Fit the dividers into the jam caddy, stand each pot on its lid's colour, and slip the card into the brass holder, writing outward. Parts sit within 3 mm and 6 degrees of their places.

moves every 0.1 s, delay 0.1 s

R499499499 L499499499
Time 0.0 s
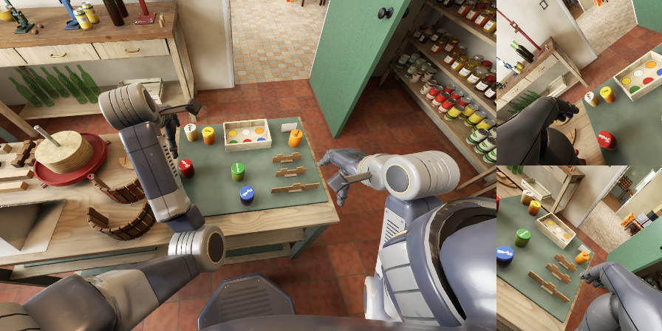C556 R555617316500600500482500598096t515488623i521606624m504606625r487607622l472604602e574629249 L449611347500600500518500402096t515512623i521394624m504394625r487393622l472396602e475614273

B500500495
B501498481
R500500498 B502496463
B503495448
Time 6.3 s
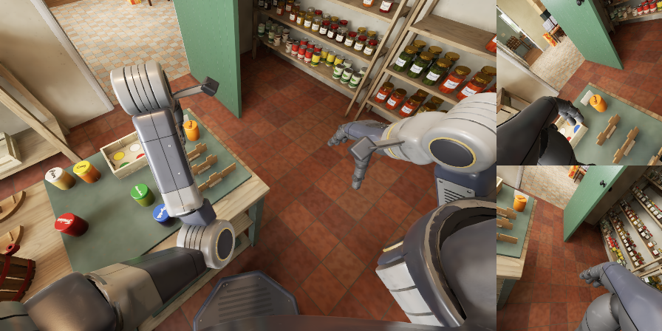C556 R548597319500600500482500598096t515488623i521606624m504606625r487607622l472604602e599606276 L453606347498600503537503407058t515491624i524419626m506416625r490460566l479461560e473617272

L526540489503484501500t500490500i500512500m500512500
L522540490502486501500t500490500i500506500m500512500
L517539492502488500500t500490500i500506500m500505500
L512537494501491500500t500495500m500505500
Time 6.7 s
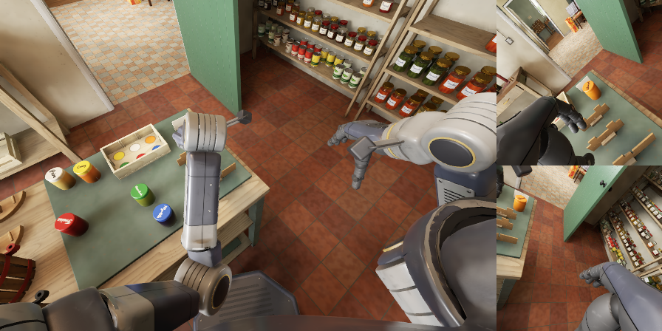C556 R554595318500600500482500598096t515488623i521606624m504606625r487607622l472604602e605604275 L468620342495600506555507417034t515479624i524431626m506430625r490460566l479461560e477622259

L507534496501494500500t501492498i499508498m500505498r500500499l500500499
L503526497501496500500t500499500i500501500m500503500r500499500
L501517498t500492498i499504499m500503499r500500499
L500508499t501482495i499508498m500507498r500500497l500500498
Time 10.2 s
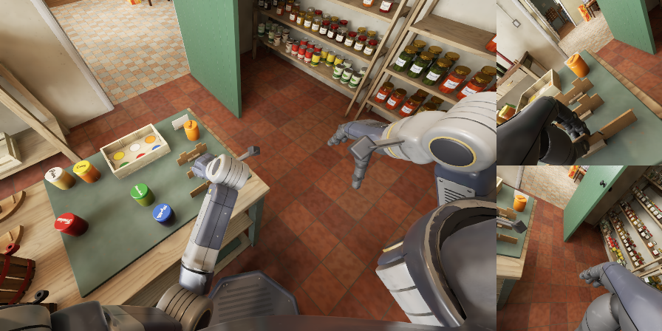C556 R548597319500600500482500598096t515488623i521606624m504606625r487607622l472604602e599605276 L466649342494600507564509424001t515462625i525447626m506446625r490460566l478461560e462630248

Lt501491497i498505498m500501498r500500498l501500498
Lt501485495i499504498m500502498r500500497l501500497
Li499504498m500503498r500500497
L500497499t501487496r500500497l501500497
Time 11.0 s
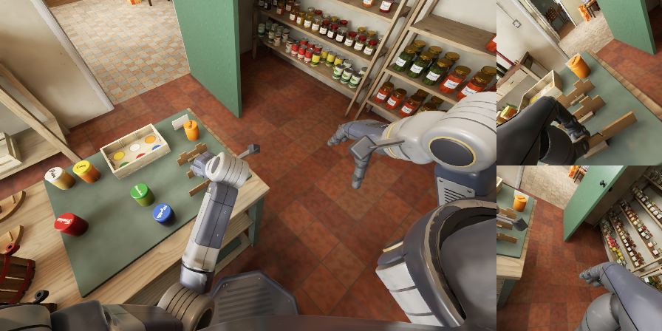C556 R548597319500600500482500598096t515488623i521606624m504606625r487607622l472604602e599605276 L466645342494600507564509424000t514462624i523450626m506447624r490460560l479461555e464629250

L499484499t503488496i500502499r500499497l500499498
L499490499
hold
Lr499499499l500499499
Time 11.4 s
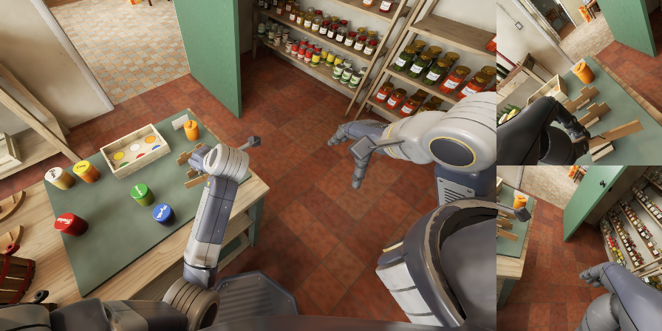C556 R554595318500600500482500598096t515488623i521606624m504606625r487607622l472604602e605604275 L472638340494600507564509424000t514462624i524450625m506446624r490459557l479460553e471627250

hold
hold
Li499501499m499504498r500498499l500499499
Li499501499l501500502
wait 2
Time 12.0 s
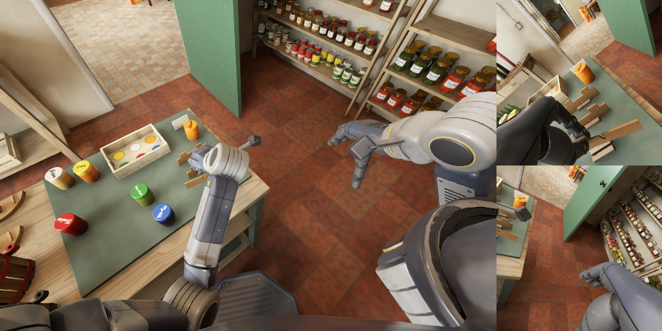C556 R548597319500600500482500598096t515488623i521606624m504606625r487607622l472604602e599605276 L466639342494600507564509424000t514462624i523450626m506446624r490457556l478458552e465629252

hold
L499499499l501501501
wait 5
L499492499
L496484500499499499500
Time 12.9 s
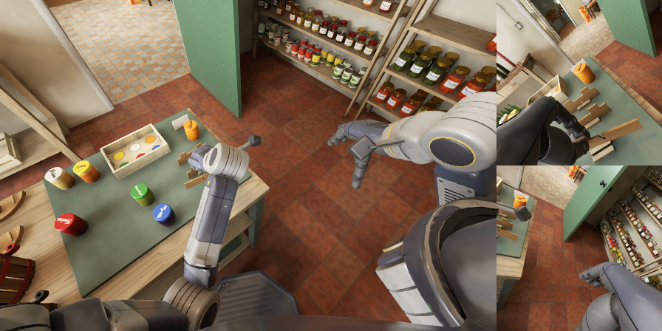C556 R548597319500600500482500598096t515488623i521606624m504606625r487607622l472604602e599605276 L466639342494600507564509424000t514462624i523450626m506446624r490457556l479460554e466628252

L485476505499498499500
L472473511499498500500
L461482516499498500500
L452493519499497500500
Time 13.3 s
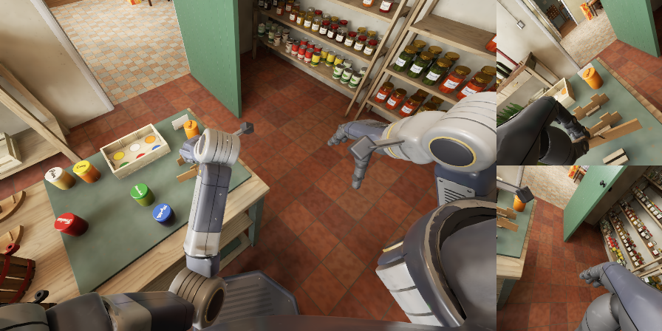C556 R554595318500600500482500598096t515488623i521606624m504606625r487607622l472604602e605604275 L466628343495600505566507425000t514462624i523450626m506446624r490457556l479460554e475624256

L449498521499497500500
L448499521499497499500
L449500521499497499500
L449500520499497500500e492488527
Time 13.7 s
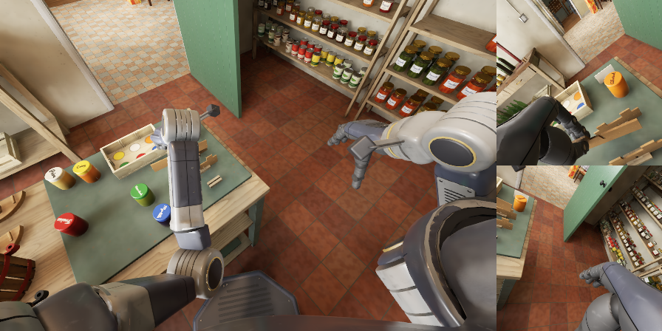C556 R548597319500600500482500598096t515488623i521606624m504606625r487607622l472604602e599605276 L436628355496600502569505428000t514462624i523450626m506446624r490457556l479460554e466621272

L449499520500498500500e490486527
L449499521500498500500
L449500521499497500500
L449501521499497500500
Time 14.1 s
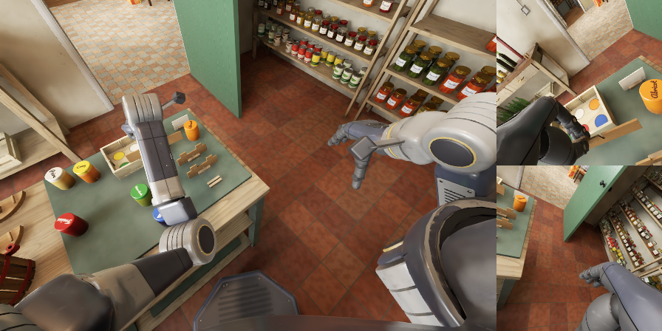C556 R548597319500600500482500598096t515488623i521606624m504606625r487607622l472604602e599605276 L416628363496600501572503430000t514462624i523450626m506446624r490457556l479460554e462616281

L452502520500497500500
L458504517500498500500
L472508511500498500500
L487511505
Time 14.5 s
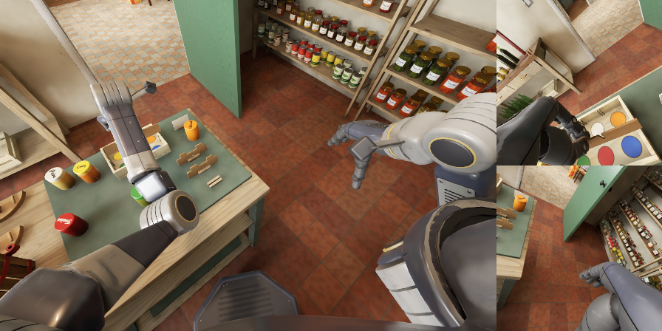C556 R548597319500600500482500598096t515488623i521606624m504606625r487607622l472604602e599606276 L394630373497600498575501433000t514462624i523450626m506446624r490457556l479460554e451608293

L497508501
hold
L500500499
hold
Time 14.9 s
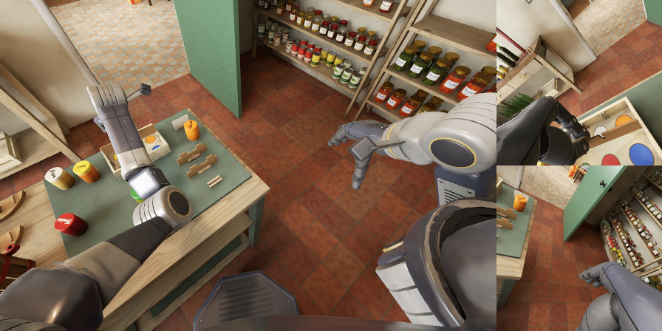C556 R548597319500600500482500598096t515488623i521606624m504606625r487607622l472604602e599606276 L392633374497600498575501434000t514462624i523450626m506446624r490457556l479460554e450608293

hold
L499503499
L497506500499500501500
L496507500
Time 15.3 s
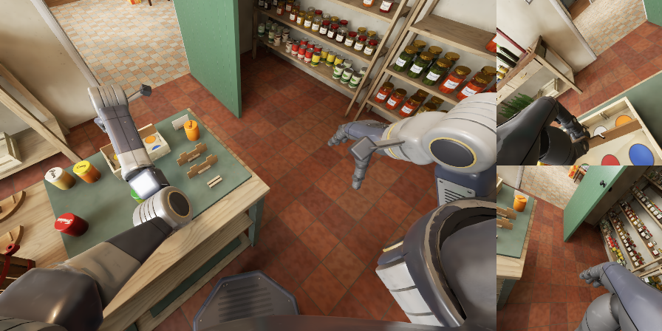C556 R548597319500600500482500598096t515488623i521606624m504606625r487607622l472604602e599606276 L392634374496600498575502434000t514462624i523450626m506446624r490457556l479460554e450608293

L497506500500499501500
L498504499
hold
hold
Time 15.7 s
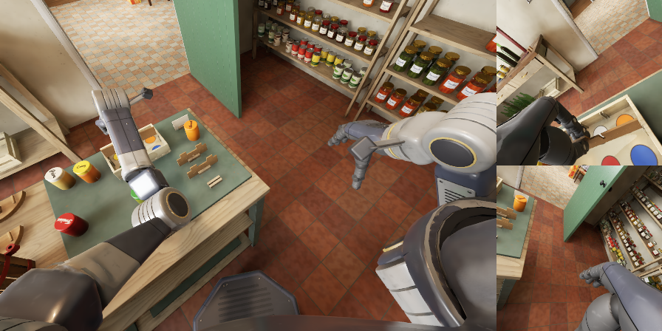C556 R548597319500600500482500598096t515488623i521606624m504606625r487607622l472604602e599606276 L391636374495600498576502435000t514462624i523450626m506446624r490457556l479460554e449609292

hold
L500500499
L500501499
L500503499
L500503499
L499503498
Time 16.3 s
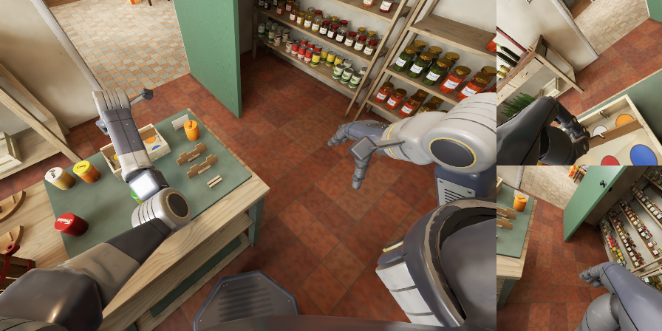C556 R548597319500600500482500598096t515488623i521606624m504606625r487607622l472604602e599606276 L391637374495600498576502435000t514462624i523450626m506446624r490457556l479460554e449609292

L499502498
hold
hold
L500502500
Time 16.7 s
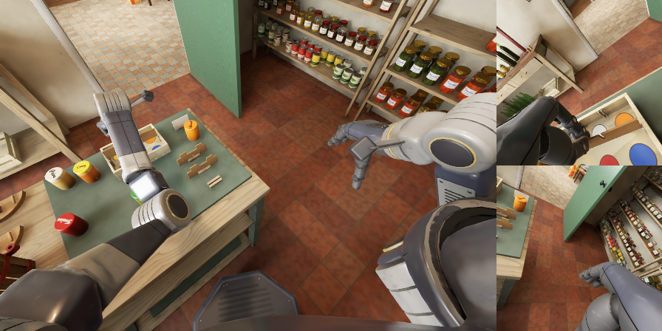C556 R548597319500600500482500598096t515488623i521606624m504606625r487607622l472604602e599606276 L391638374495600498576502435000t514462624i523450626m506446624r490457556l479460554e449610292

L500504501
L500504501
L500503500
L500503499
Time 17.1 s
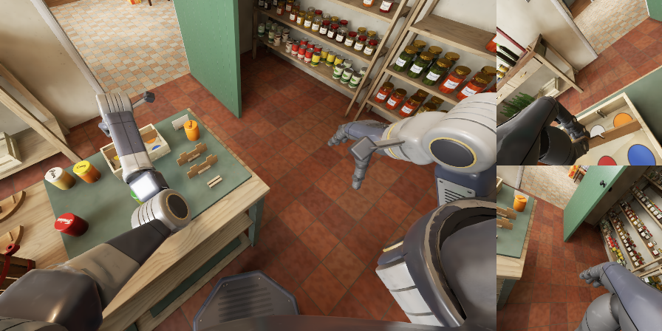C556 R548597319500600500482500598096t515488623i521606624m504606625r487607622l472604602e599606276 L391640375495600498576502435000t514462624i523450626m506446624r490457556l479460554e449610292

L500503499
hold
hold
hold
L499498498
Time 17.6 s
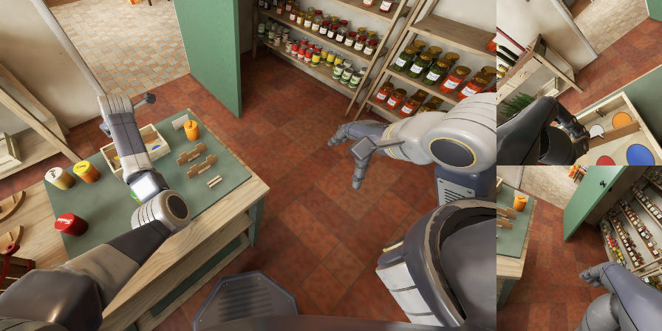C556 R548597319500600500482500598096t515488623i521606624m504606625r487607622l472604602e599606276 L391641375495600498576502435000t514462624i523450626m506446624r490457556l479460554e449610292

L499496498
L500494499
L500494499
hold
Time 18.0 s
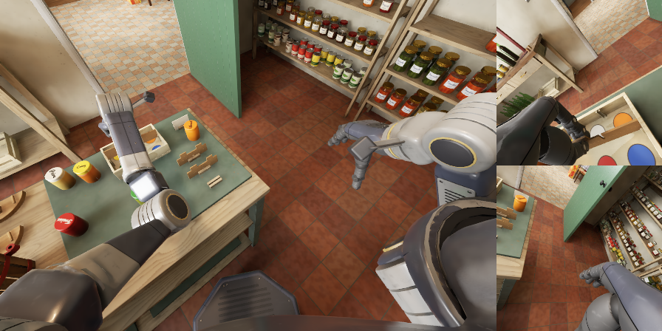C556 R548597319500600500482500598096t515488623i521606624m504606625r487607622l472604602e599606276 L391639375495600497576502435000t514462624i523450626m506446624r490457556l479460554e449610292

hold
hold
L500501500
L500503500
L500504500
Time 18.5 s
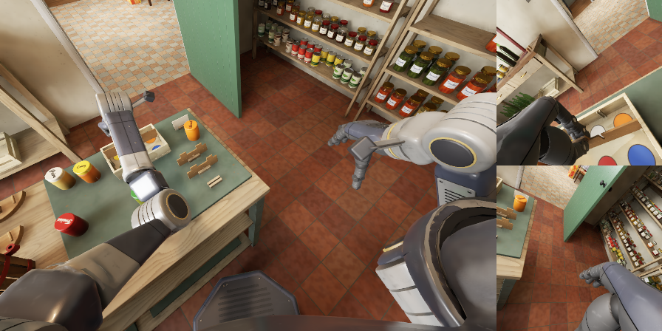C556 R548597319500600500482500598096t515488623i521606624m504606625r487607622l472604602e599606276 L391640375495600498576502435000t514462624i523450626m506446624r490457556l479460554e449610292

L500504499
L500503499
L500502499
L499501499
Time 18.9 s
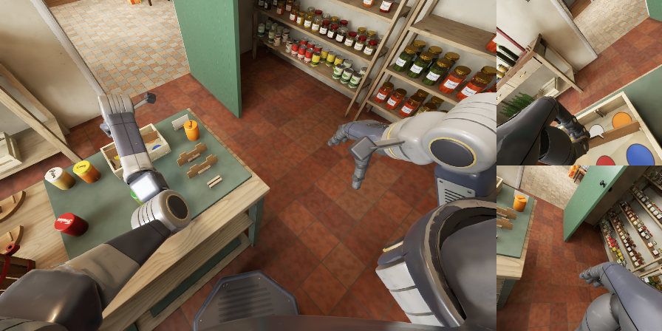C556 R548597319500600500482500598096t515488623i521606624m504606625r487607622l472604602e599606276 L391641375495600498576502435000t514462624i523450626m506446624r490457556l479460554e449610292

hold
hold
hold
L500498499
L500497499
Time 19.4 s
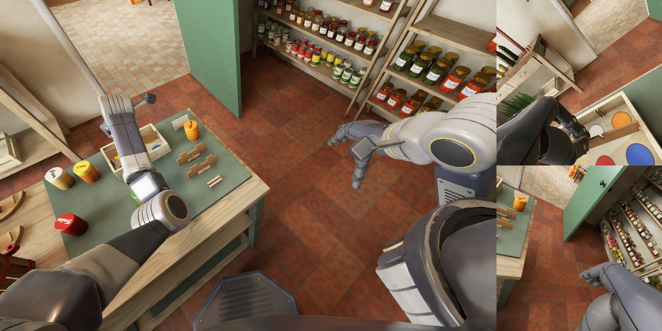C556 R548597319500600500482500598096t515488623i521606624m504606625r487607622l472604602e599606276 L391641375495600498576502435000t514462624i523450626m506446624r490457556l479460554e448610292

L500496499
L501495499
hold
hold
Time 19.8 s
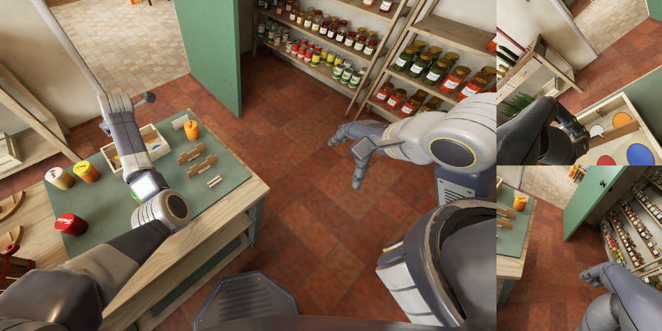C556 R548597319500600500482500598096t515488623i521606624m504606625r487607622l472604602e599606276 L391640375495600498576502435000t514462624i523449626m506446624r490457556l479460554e449610292

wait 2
L500501499
L500502499
L500503499
L500503499
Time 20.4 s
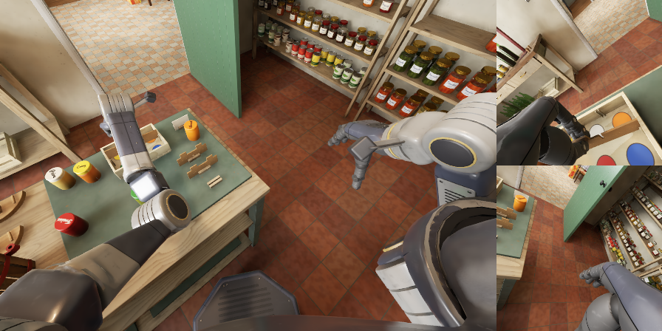C556 R548597319500600500482500598096t515488623i521606624m504606625r487607622l472604602e599606276 L392640375495600498576502435000t514462624i523449626m506446624r490457556l479460554e449610292

L500503499
hold
hold
hold
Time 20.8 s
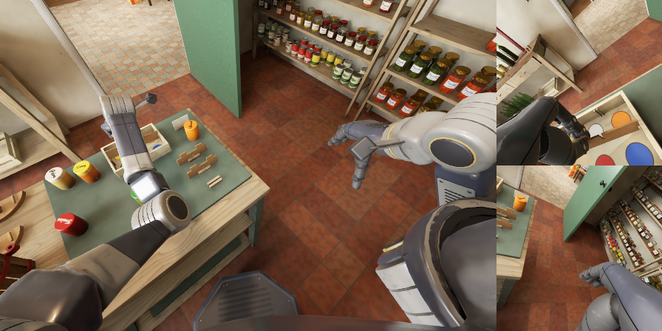C556 R548597319500600500482500598096t515488623i521606624m504606625r487607622l472604602e599606276 L392641375495600498576502435000t514462624i523449626m506446624r490457556l479460554e449610291

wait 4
L499502499
L499503499
hold
hold
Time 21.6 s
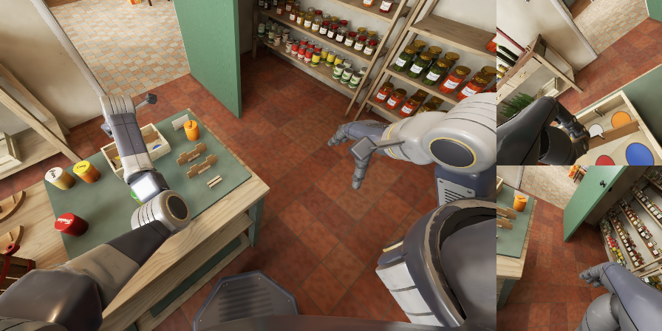C556 R548597319500600500482500598096t515488623i521606624m504606625r487607622l472604602e599606276 L392642376495600498576503435000t514461624i523449626m506447624r490457556l479460554e448610291

L500501499
L500499499
L500497499
L500496499
hold
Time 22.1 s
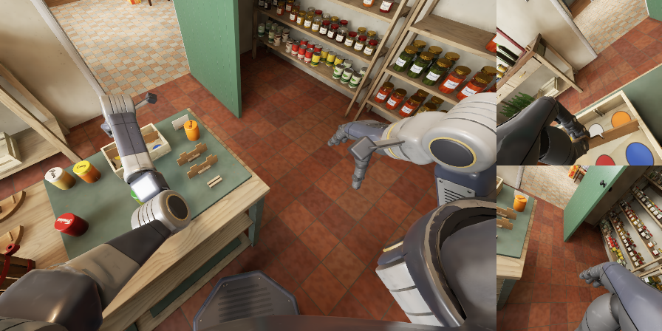C556 R548597319500600500482500598096t515488623i521606624m504606625r487607622l472604602e599606276 L392641375495600497576502435000t514461624i523449626m506446624r490457556l479460554e449610292

hold
hold
hold
L500499500500501500500
L499498500
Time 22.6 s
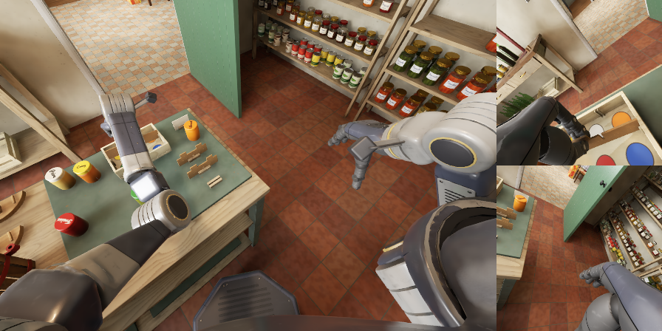C556 R548597319500600500482500598096t515488623i521606624m504606625r487607622l472604602e599605276 L392641376495600497575502434000t514461624i523449626m506446624r490457556l479460554e449610292

hold
hold
hold
L500500499
L500501500
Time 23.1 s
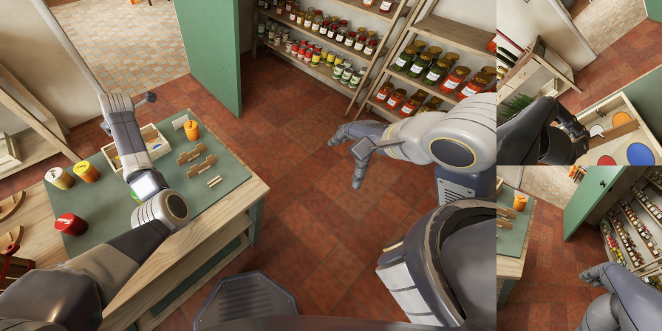C556 R548597319500600500482500598096t515488623i521606624m504606625r487607622l472604602e599606276 L392640376495600497575502434000t514461624i523449626m506446624r490457556l479460554e449610292

L500502500
L500502499
L500503499
L500503499
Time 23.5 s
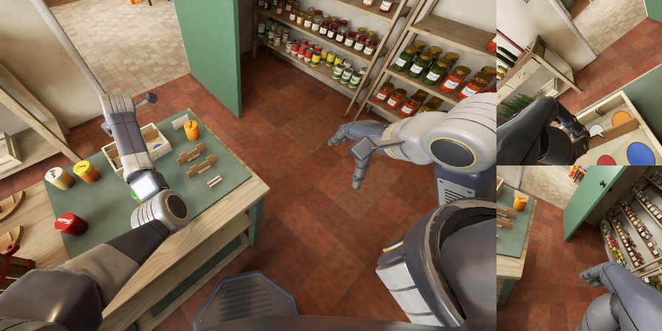C556 R548597319500600500482500598096t515488623i521606624m504606625r487607622l472604602e599606276 L392641376495600497575502434000t514461624i523449626m506446624r490457556l479460554e448610292

hold
hold
hold
L499501498501500500500
L500503498503500501500e505504497
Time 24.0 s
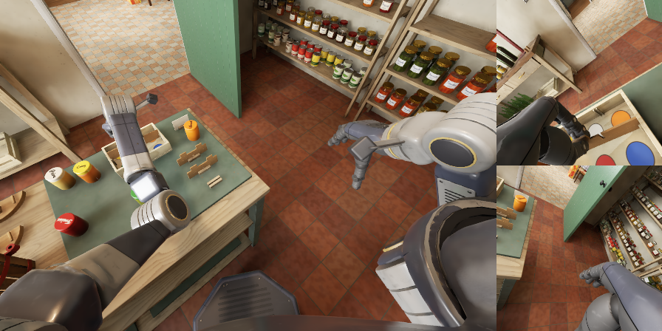C556 R548597319500600500482500598096t515488623i521606624m504606625r487607622l472604602e599606276 L392642376495600498575502434000t514461624i523449626m506446624r490457556l479460554e448610292

L500504497503500500500
L499504497502500499500
L498504498502500499500
L498505498502500498500
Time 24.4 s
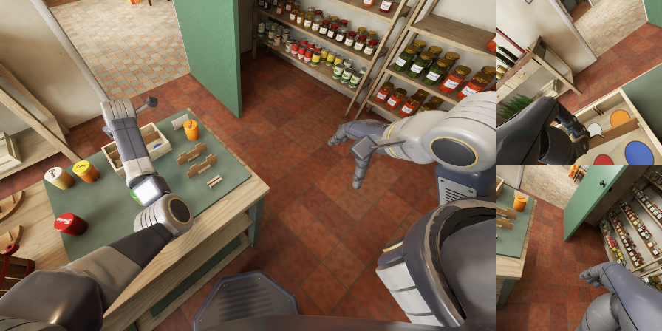C556 R548597319500600500482500598096t515488623i521606624m504606625r487607622l472604602e599605276 L392644376495600502575505434000t514461624i523449626m506446624r490457556l479460554e450612290

L499504498502500498500
L499504498502500498500
L499504499
L499504499
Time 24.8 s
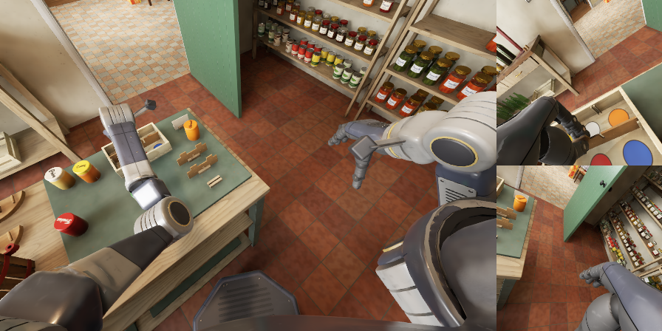C556 R548597319500600500482500598096t515488623i521606624m504606625r487607622l472604602e600605276 L392646375498600504575504434000t514461624i523449626m506446624r490457556l479460554e450613289

L499504499
L500504499
L500503499
hold
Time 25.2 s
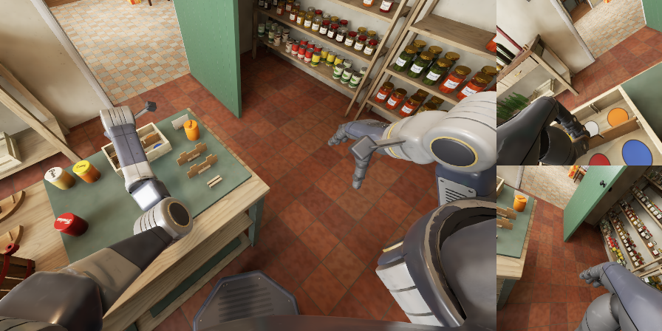C556 R548597319500600500482500598096t515488623i521606624m504606625r487607622l472604602e599605276 L392647376498600504575504434000t514461624i523449626m506446624r490457556l479460554e449613288

hold
Lt502491497i500502499m500503498l500501501
Lt501497499i500501500m500501500l500500501
Lt500501500i500499500m500499500l500499500
Lt500502500i500497501m500498500l500499500
Lt500503500i500496501m500496500
Lt500503500i500491502m500495501l501500500
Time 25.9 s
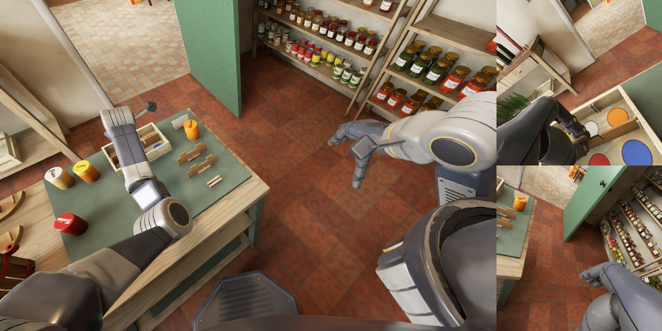C556 R548597319500600500482500598096t515488623i521606624m504606625r487607622l472604602e599605276 L392648376498600504575504434002t514464624i523448626m506445624r490457556l478459554e449613289

Lt501509500i500485500m500490501r500502503l500500502
Lt501507500m500493501r500501503
Li501492498r500502506
Lt500501500r500501503l500500502
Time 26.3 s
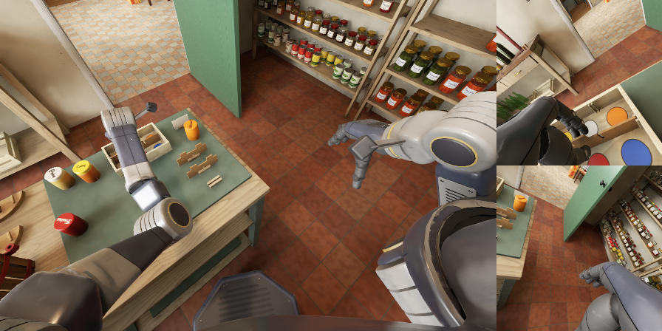C556 R548597319500600500482500598096t515488623i521606624m504606625r487607622l472604602e600605276 L392648375498600504575504434021t515471624i523435626m506436625r490458559l478460556e449613288

Lm500499500
Lr500500502
Ll501500501
Lr500500502
L499498499r500500502
L499495499r500500502l500501501
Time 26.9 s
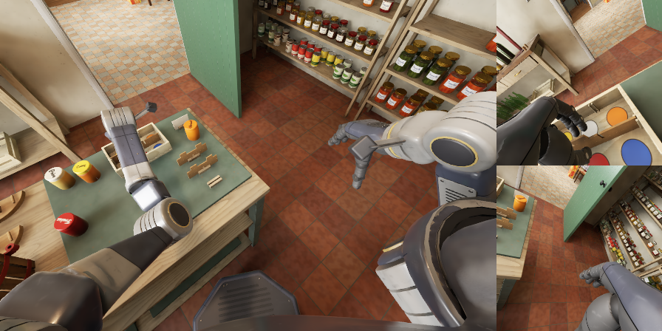C556 R548597319500600500482500598096t515488623i521606624m504606625r487607622l472604602e599605276 L392648375498600504575504434022t515472624i524434626m506435625r490459563l478460558e449613288

L500493499
L500489499r500501501
L500484499500500501500
L500474499499501501500l501500501
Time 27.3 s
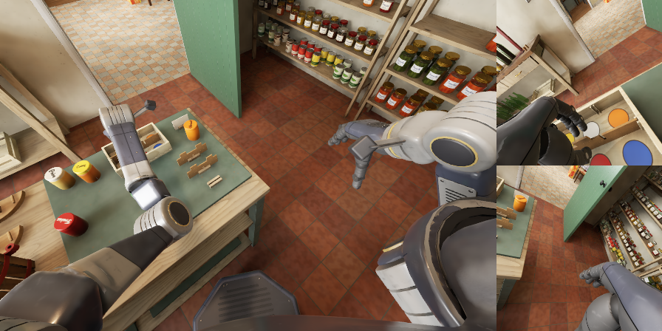C556 R548597319500600500482500598096t515488623i521606624m504606625r487607622l472604602e600605276 L392645375498600504575504434022t515472624i524434626m506435625r490459565l478461559e450612289

L504466498498501502500
L516466495496502505500
L531473492494503507500
L542485490493504508500
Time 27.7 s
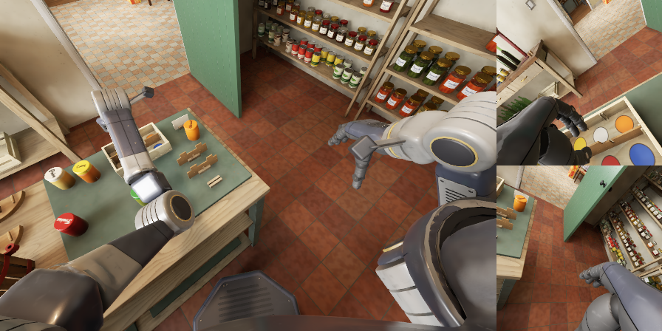C556 R548597319500600500482500598096t515488623i521606624m504606625r487607622l472604602e600605276 L397631374492600500573506432022t515472624i524434626m506435625r490460566l479461560e454610291

L548495488493504508500
L549500487493504509500e522507485
L549501488493504509500
L549503488492504509500
